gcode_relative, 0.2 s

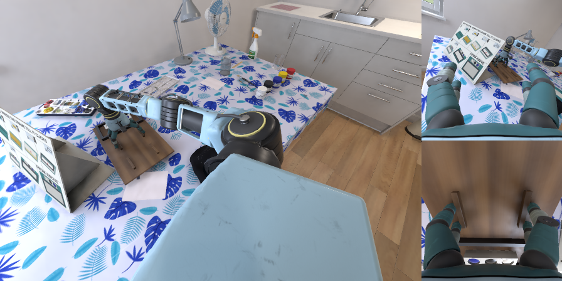R 617 -306 41, 0 0 -100, 40 92 0, 112, tips 19 -66 130, 19 66 130, -19 66 130, -19 -66 131. L 441 183 237, 58 -81 -7, -76 -57 32, 112, tips 19 66 131, 19 -66 131, -19 -66 131, -19 66 131. Base. Head -67 52. Camera 84 -68 566, 24 -56 -79, -92 -40 0

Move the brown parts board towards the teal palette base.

T1 G91 G1 X0.0 Y0.0 Z0.0 A0.0 B0.0 C0.0 S100.9
